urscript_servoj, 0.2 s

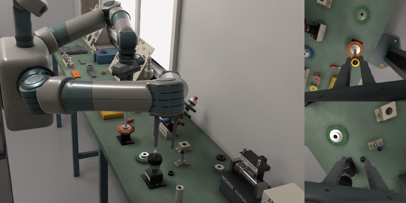R joints 105 44 -111 115 97 -86 8, 524 -259 959, -8 -15 -98, 87 -49 0, 56. L joints 109 15 -94 118 -74 83 42, 443 -17 1058, 0 0 -100, -86 -51 0, 22. Torso joints 706. Base. Camera -14 -1385 1730, 35 83 -43, 93 -37 5
servoj([1.8355, 0.7606, -1.9427, 2.0108, 1.6881, -1.4933, 0.1387]) # right
rq_move(144) # right
servoj([1.8939, 0.2622, -1.6405, 2.0551, -1.2903, 1.4425, 0.7271]) # left
rq_move(210) # left
set_torso([0.706])
set_base([0.000, 0.000, 0.0000])

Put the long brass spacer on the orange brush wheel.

servoj([1.8352, 0.7603, -1.9427, 2.0097, 1.6883, -1.4933, 0.1378]) # right
servoj([1.8613, 0.2585, -1.6667, 2.0655, -1.3350, 1.4230, 0.7389]) # left
rq_move(231) # left
set_base([0.000, 0.000, 0.0003])
